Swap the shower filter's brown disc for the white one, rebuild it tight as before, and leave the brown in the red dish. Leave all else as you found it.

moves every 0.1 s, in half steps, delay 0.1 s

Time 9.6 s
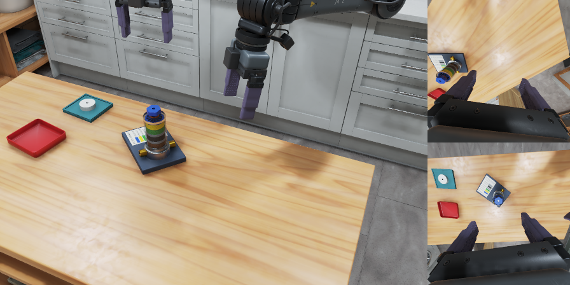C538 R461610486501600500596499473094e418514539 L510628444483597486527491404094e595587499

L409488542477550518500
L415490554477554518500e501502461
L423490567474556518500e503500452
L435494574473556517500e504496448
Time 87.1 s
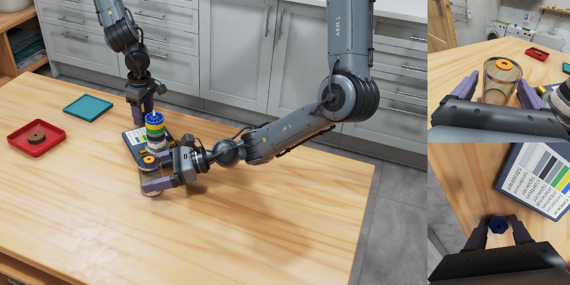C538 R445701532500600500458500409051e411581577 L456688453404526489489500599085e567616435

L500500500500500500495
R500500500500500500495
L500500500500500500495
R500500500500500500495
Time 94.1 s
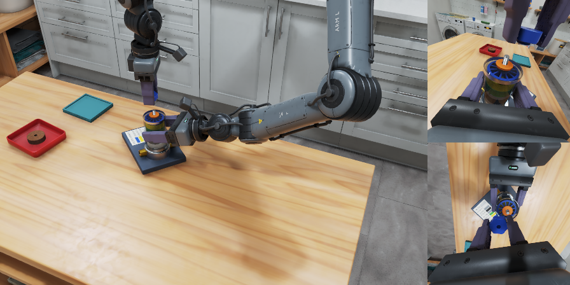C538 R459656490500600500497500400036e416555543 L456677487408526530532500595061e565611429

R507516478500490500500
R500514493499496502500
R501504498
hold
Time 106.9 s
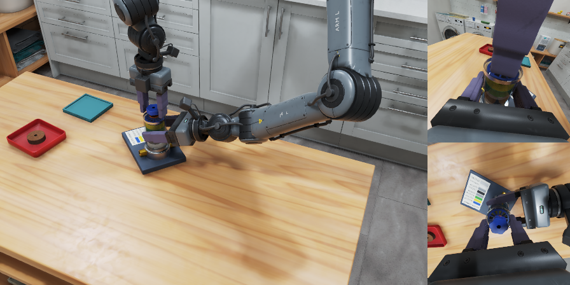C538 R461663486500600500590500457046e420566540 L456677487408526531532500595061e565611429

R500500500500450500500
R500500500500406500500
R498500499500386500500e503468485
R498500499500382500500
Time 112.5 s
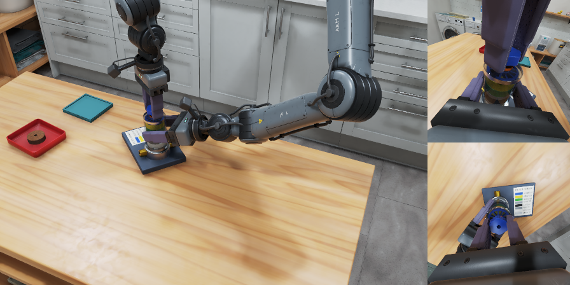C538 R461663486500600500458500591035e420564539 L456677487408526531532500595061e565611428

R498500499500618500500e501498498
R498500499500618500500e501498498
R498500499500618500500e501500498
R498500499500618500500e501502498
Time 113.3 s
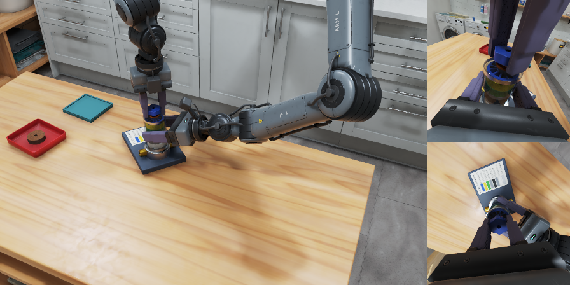C538 R461663486500600500598500521035e420564539 L456677487408526531532500595061e565611429

R500500500500592500500e500518507
R500500500500544500500
hold
hold
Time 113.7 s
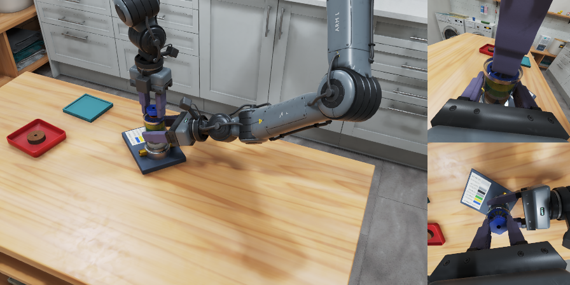C538 R461663486500600500591500459035e420567540 L456677487408526531532500595061e565611429

R500500500500500500511
hold
hold
hold
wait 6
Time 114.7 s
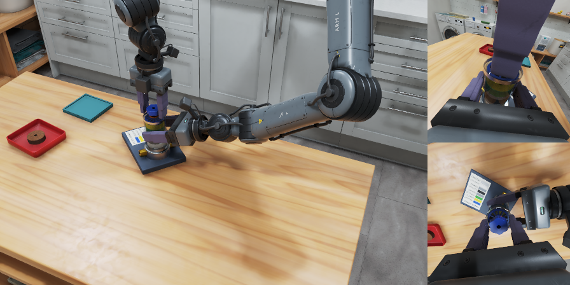C538 R461663486500600500591500459046e420567540 L456677487408526531532500595061e565611429

R500500500500492500500
R500500500500450500500
R500500500500406500500
R500500500500386500500e502470487
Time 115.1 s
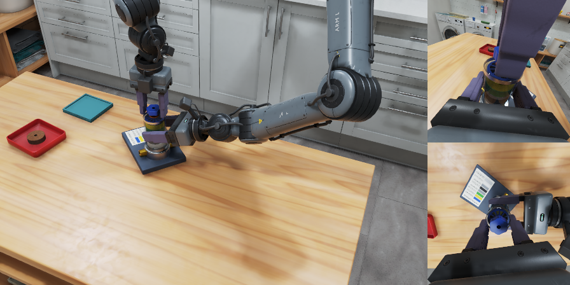C538 R461663486500600500599500483046e420566539 L456677487408526531532500595061e565611429

R498500499500382500500
R500500500500382500500e505462484
R500500500500382500500
R500498500500382500500
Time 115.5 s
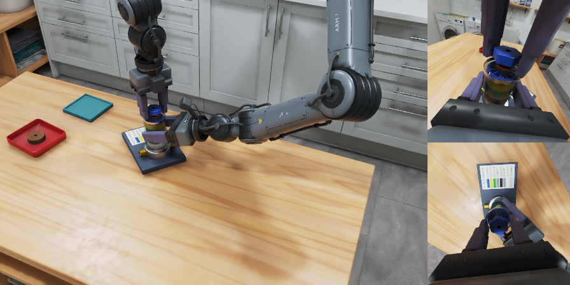C538 R461663486500600500575500566046e420559536 L456677487408526530532500595061e565611429

R501498498500382500500e509460484
R500500500500382500500
R500500500500382500500
R500500500500382500500e518464479
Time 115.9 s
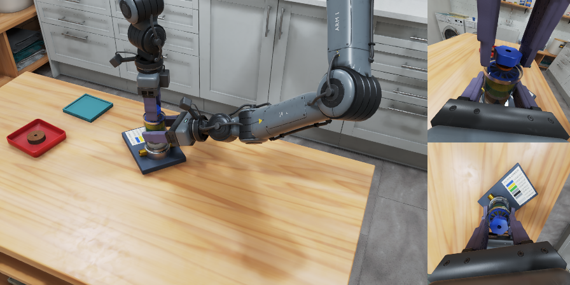C538 R461663486500600500495500600046e423551533 L456677487408526530532500595061e565611429

R500500500500382500500
R500500500500380500500
R500500500500380500500e524462478
R500498500500382500500
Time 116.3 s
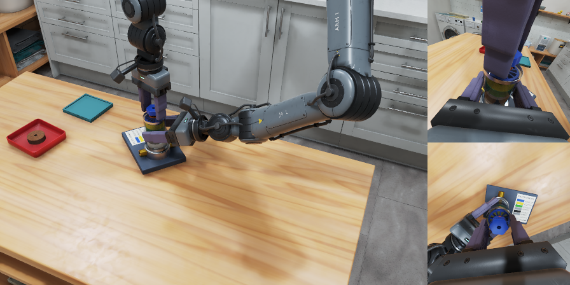C538 R461663486500600500418500558046e426543528 L456677487408526531532500595061e565611429

R500498500500382500500e513480489
R500500500500382500500e505494496
R500502500500382500500e505494496
R500500500500382500500e500498500
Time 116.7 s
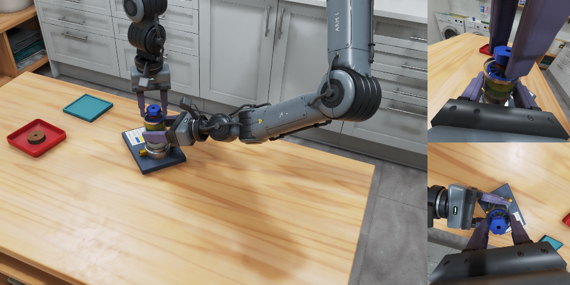C538 R461663486500600500404500472046e430538525 L456677487408526531532500595061e565611429

R500498500500382500500e495504504
R500500500500382500500e500498500
R500502500500382500500e500498500
R500500500500382500500e499502502
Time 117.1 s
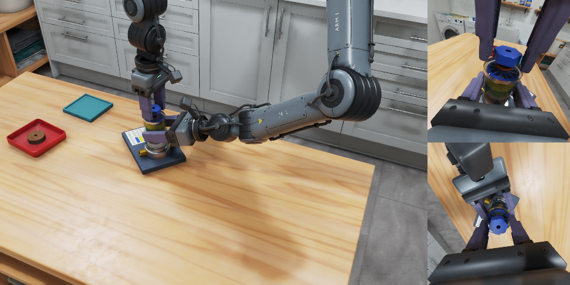C538 R461663486500600500462500408046e430537525 L456677487408526531532500595061e565611429

R500500500500390500500
R500500500500430500500e505492496
hold
hold
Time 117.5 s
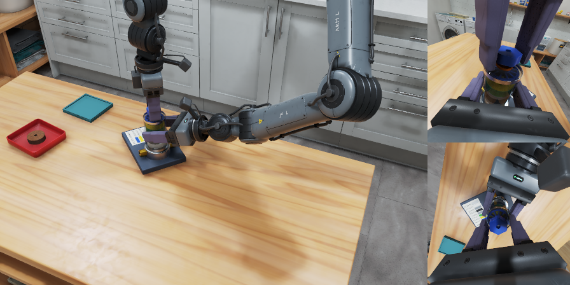C538 R461663486500600500525500403046e431536525 L456677487408526530532500595061e565611428

hold
R500500500500500500495
hold
R500500500500500500495
R500500500500500500495
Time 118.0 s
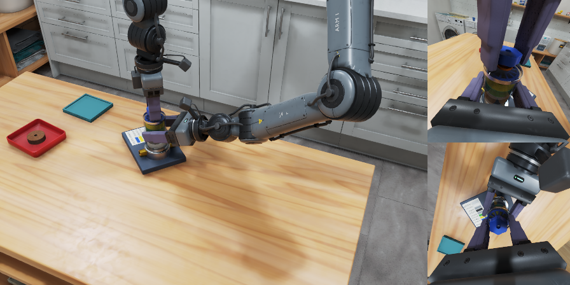C538 R461663486500600500525500403041e431537525 L456677487408526530532500595061e565611429

hold
hold
R500500500500500500495
R500500500500500500495
hold
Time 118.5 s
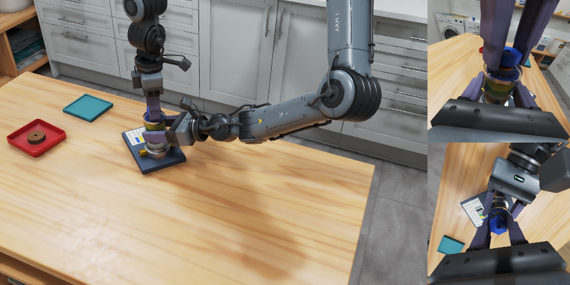C538 R461663486500600500525500403037e431537525 L456677487408526531532500595061e565611429

R500500500500500500495
R501500498500508500504
R501500498500550500500e476532519
R501500498500596500500e457570538
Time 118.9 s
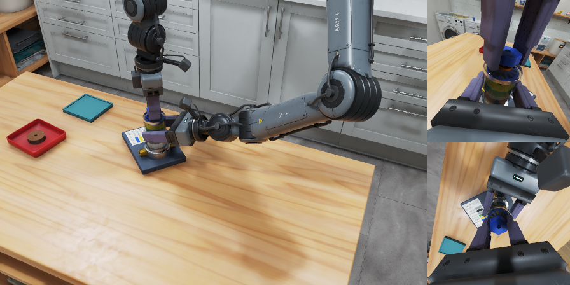C538 R461663486500600500518500402036e431537525 L456677487408526531532500595061e565611429

R501500498501616498500
R501500498500618497500
R501500498498618499500
R501500498500620500500
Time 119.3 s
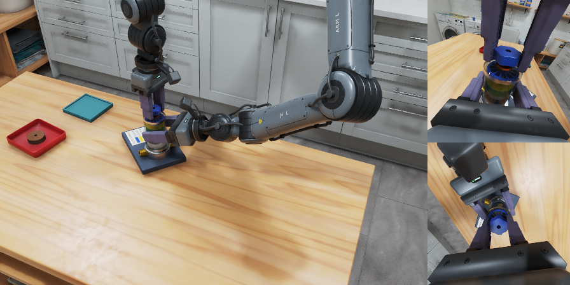C538 R461663486500600500438500422036e423549532 L456677487408526530532500595061e565611428

R501500498500620500500
R501500498500618500500
R500500497500618500500
R500500497500618500500e496524512
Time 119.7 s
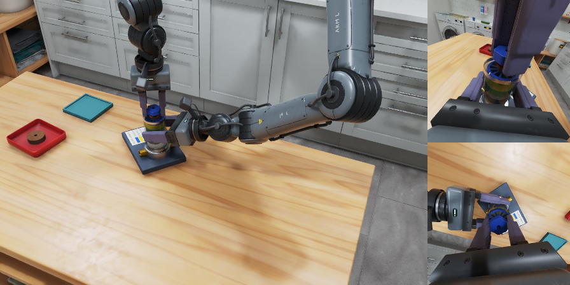C538 R461663486500600500400500500036e421558536 L456677487408526530532500595061e565611428

R500500497500618500500
R500500497500620500500
R500500497500620500500e497520510
R498500499500618500500e499502502
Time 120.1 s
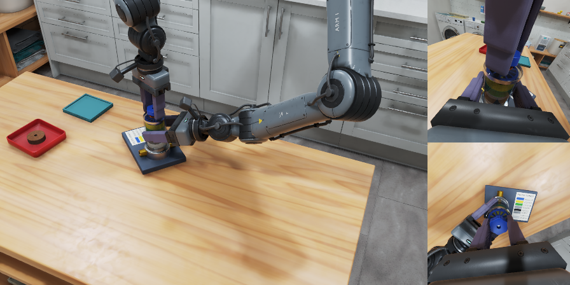C538 R461663486500600500438500579036e420564539 L456677487408526531532500595061e565611429

R498500499500618500500e500500500
R498500499500618500500e500498500
R498500499500618500500e500498500
R498500499500618500500e500500500
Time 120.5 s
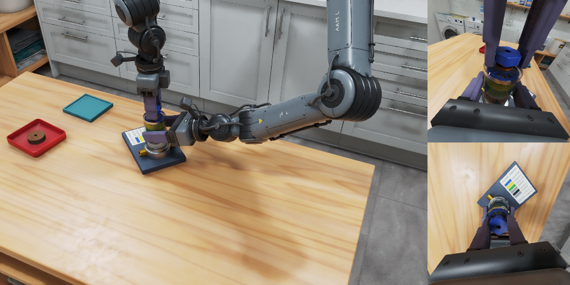C538 R461663486500600500523500597036e420565539 L456677487408526531532500595061e565611429

R498500499500620500500e500502500
R498500499500618500500e501492496
R498500499500618500500
R500500500500618500500e501500498
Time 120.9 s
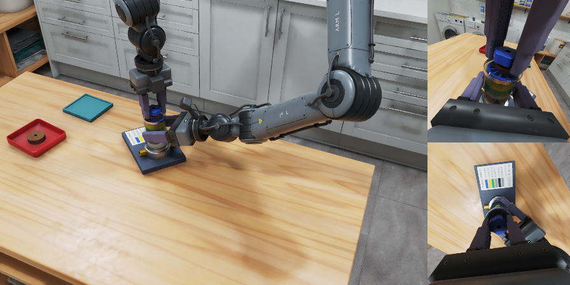C538 R461663486500600500590500543036e420564539 L456677487408526530532500595061e565611429

R500500500500620500500e501500498
R500500500500610500500
R500500500500568500500
R500500500500524500500
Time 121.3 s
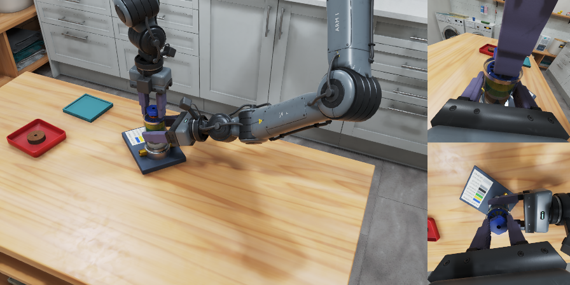C538 R461663486500600500593500463036e420566540 L456677487408526531532500595061e565611429

hold
hold
R500500500500500500510
hold
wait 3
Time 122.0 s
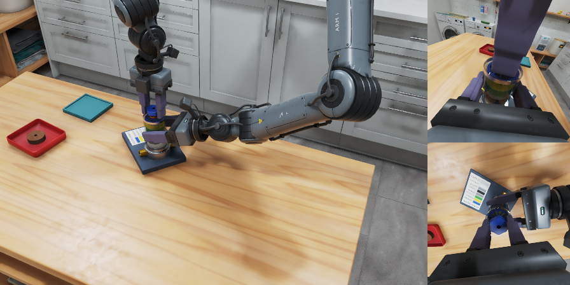C538 R461663486500600500591500458036e420567540 L456677487408526531532500595061e565611429

hold
R500500500500492500500
R500500500500450500500
R500500500500406500500e501472488
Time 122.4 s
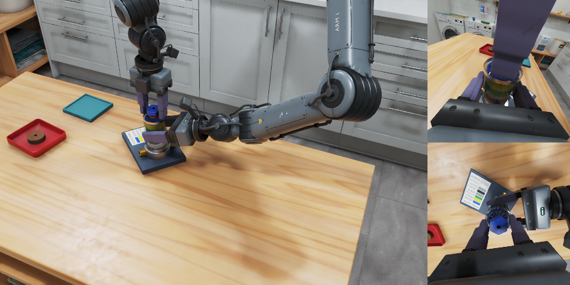C538 R461663486500600500592500461046e420567540 L456677487408526531532500595061e565611429

R500500500500386500500
R498500499500382500500e503466485
R500500500500382500500
R500498500500382500500e508460479
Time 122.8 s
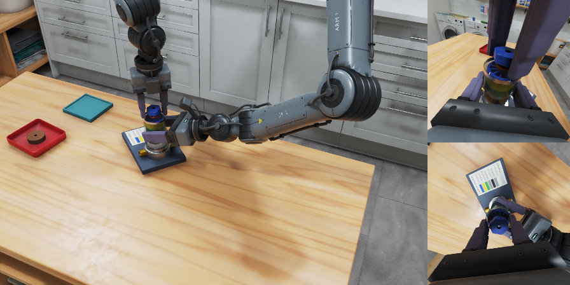C538 R461663486500600500593500538046e420561537 L456677487408526531532500595061e565611429

R502500501500382500500
R500498500500382500500
R500498500500382500500e513464479
R500500500500382500500
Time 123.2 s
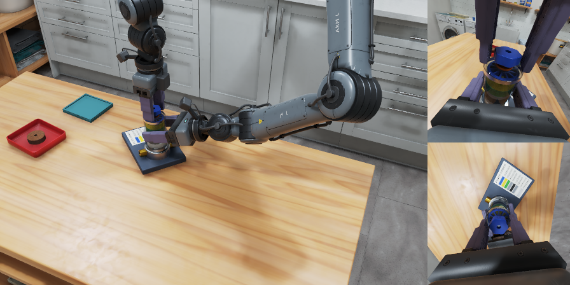C538 R461663486500600500528500596046e422553534 L456677487408526530532500595061e565611428

R500500500500382500500
R500500500500382500500e517460480
R500500500500382500500
R500500500500382500500
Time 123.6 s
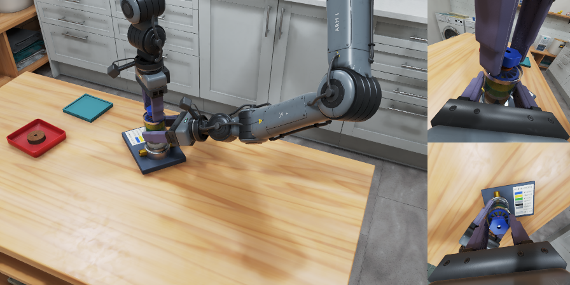C538 R461663486500600500442500582046e425545529 L456677487408526531532500595061e565611429

R500500500500382500500e525462479
R500498500498382499500e517476487
R500500500500382500500e505492496
R500500500500382500500e500500500
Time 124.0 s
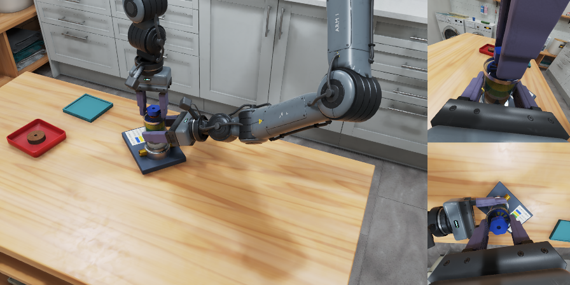C538 R461663486500600500400500506046e430538525 L456677487408526530532500595061e565611428

R501500498500380500500e500500500
R500500500500382500500e495504504
R500500500500382500500e495504504
R500500500500382500500e500500500
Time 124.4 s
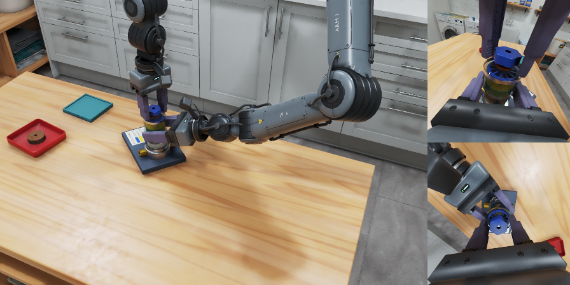C538 R461663486500600500433500425046e430538525 L456677487408526530532500595061e565611428

R500500500500382500500e500500500
R500500500500390500500
R500500500500432500500
R500500500500476500500
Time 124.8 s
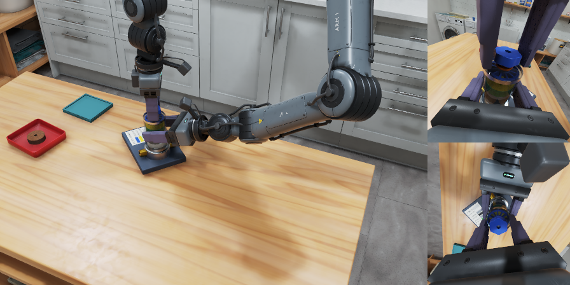C538 R461663486500600500514500401046e431537525 L456677487408526531532500595061e565611429

R500500500500496500500
hold
R500500500500500500495
hold
R500500500500500500495
hold
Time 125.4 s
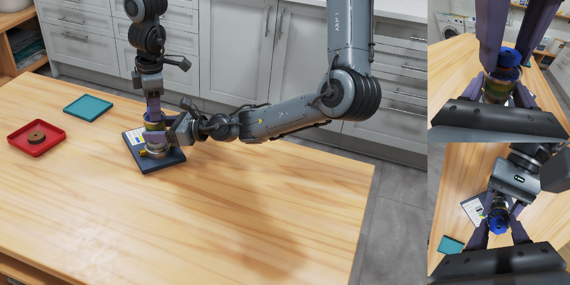C538 R461663486500600500525500403046e431536524 L456677487408526531532500595061e565611429

hold
R500500500500500500495
hold
R500500500500500500495
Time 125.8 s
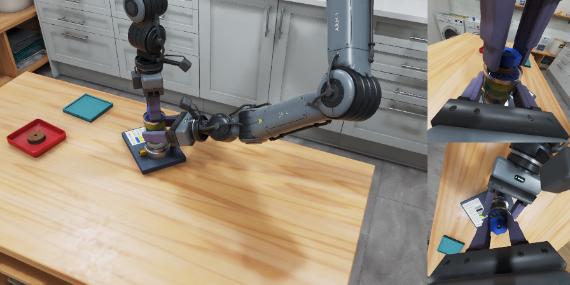C538 R461663486500600500525500403037e431536524 L456677487408526531532500595061e565611429

hold
R500500500500500500495
R501500498500508500504e494508505
R501500498500546500500e471536523
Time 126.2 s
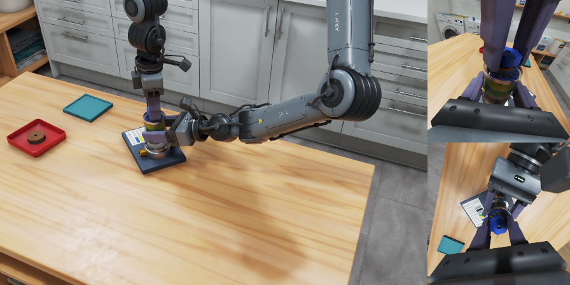C538 R461663486500600500525500403037e431536524 L456677487408526531532500595061e565611429

R501500498500588500500e458564536
R501500498501606498500
R501500498498610499500
R501500498498610499500
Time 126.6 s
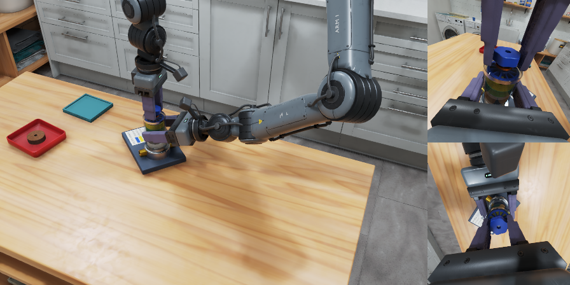C538 R461663486500600500462500408037e425546530 L456677487408526530532500595061e565611428

R501500498498610499500
R501500498500610500500
R501500498500610500500
R500500497500610500500
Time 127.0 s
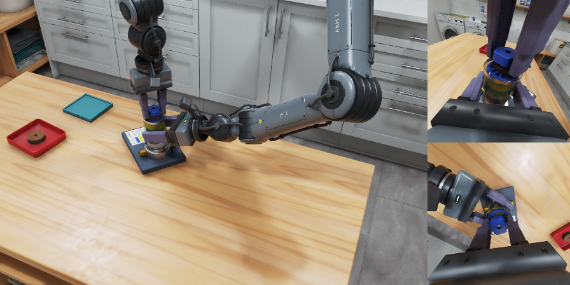C538 R461663486500600500406500467037e422554534 L456677487408526530532500595061e565611428

R500500497500608500500
R498500499500608500500e495522514
R498500499500610500500
R498500499500610500500
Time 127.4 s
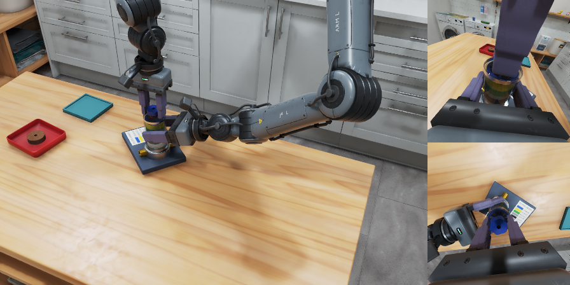C538 R461663486500600500411500546037e420561537 L456677487408526531532500595061e565611428

R500500497500610500500e498520509
R498500499500610500500e500500500
R498500499500610500500e500500500
R498500499500608500500e500510503
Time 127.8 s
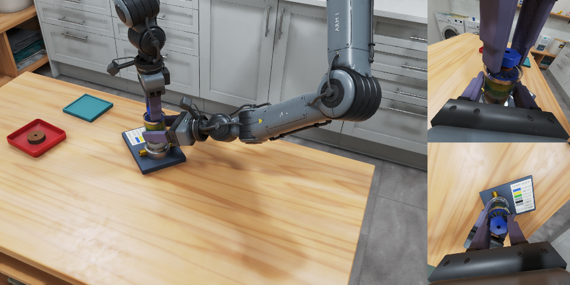C538 R461663486500600500475500597037e420564539 L456677487408526531532500595061e565611429

R498500499500608500500e500500500
R498500499500610500500e501500498
R498500499502612501500e501492496
R498500499500612500500
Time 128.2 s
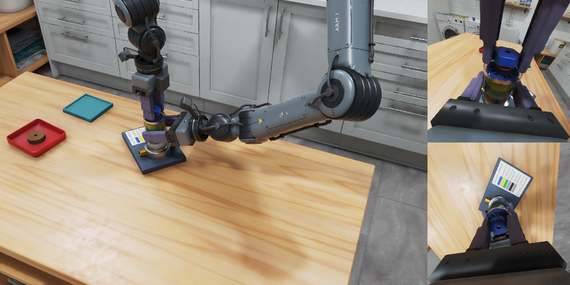C538 R461663486500600500554500584037e420565539 L456677487408526531532500595061e565611429

R500500500500490500500
R501500498500444500504
hold
hold
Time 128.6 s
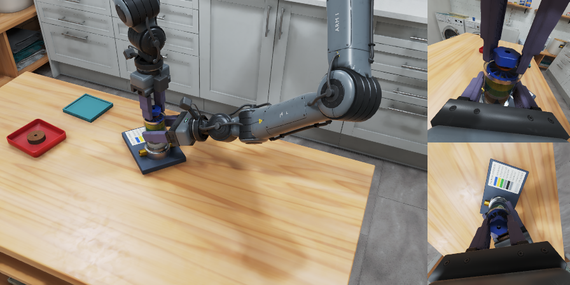C538 R461663486500600500559500580037e420564539 L456677487408526531532500595061e565611429

hold
R501500498500508500500
R501500498500518500500
R501500498500524500500
R498500499500524500500
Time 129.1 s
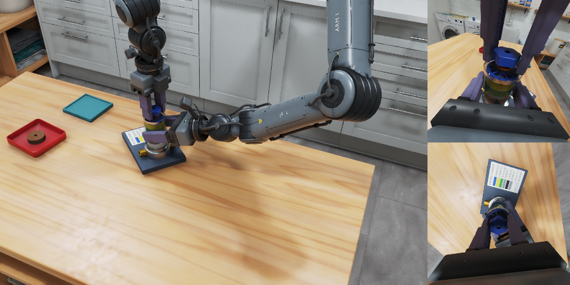C538 R461663486500600500564500577037e420565539 L456677487408526531532500595061e565611429

R497500500500520500500
R497500500500514500500
R500500500500510500504e501492496
R500500500500508500500e501488496
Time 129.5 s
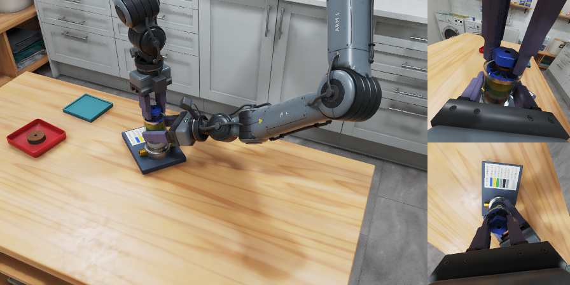C538 R461663486500600500574500568036e420566539 L456677487408526531532500595061e565611429

R500500500500508500500e501490496
R500500500500510500500e501492496
R500500500500514500500
R500500500500520500500
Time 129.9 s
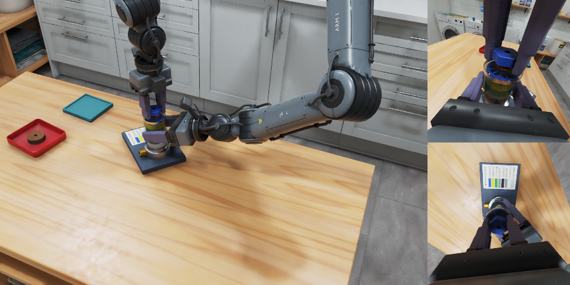C538 R461663486500600500578500563036e420563538 L456677487408526531532500595061e565611429

R500500500500524500504
R500500500500524500500
R500500500500524500500
R500500500500524500500
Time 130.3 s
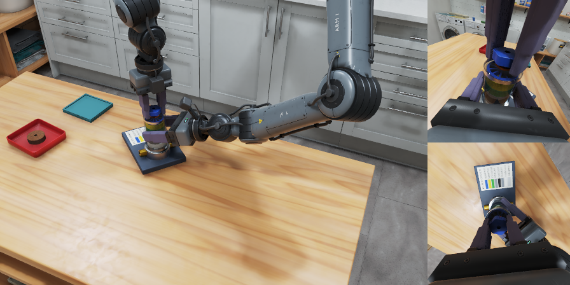C538 R461663486500600500587500550035e420565539 L456677487408526531532500595061e565611428

R498500499500518500500
R498500499500514500500
R500500500500512500500
R500500500500510500500
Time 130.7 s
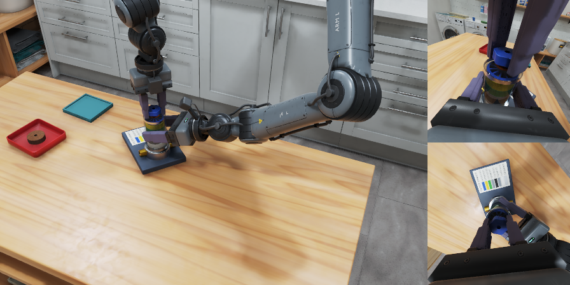C538 R461663486500600500592500539035e420566539 L456677487408526531532500595061e565611428

R500500500500510500500
R500500500500512500500
R501500498500512500500
R500500497500510500500e501490496
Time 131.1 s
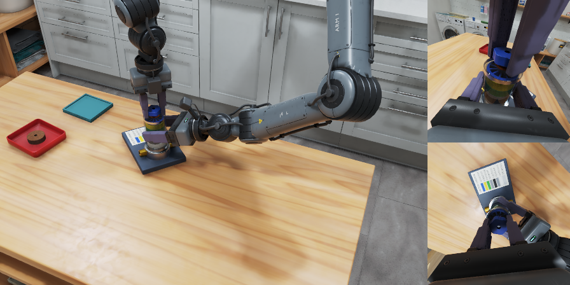C538 R461663486500600500594500534035e420566540 L456677487408526531532500595061e565611428

R500500500500500500500e500500500
hold
hold
hold
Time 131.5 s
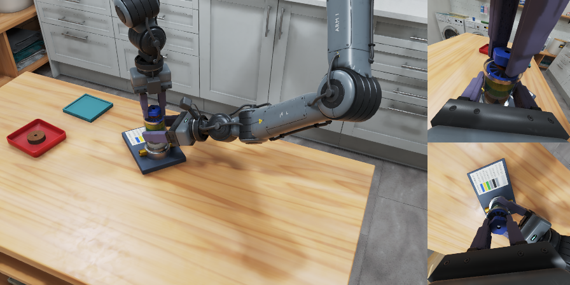C538 R461663486500600500595500532035e420567540 L456677487408526531532500595061e565611428

hold
R500500500500498500535 L500500500500500500529
hold
hold
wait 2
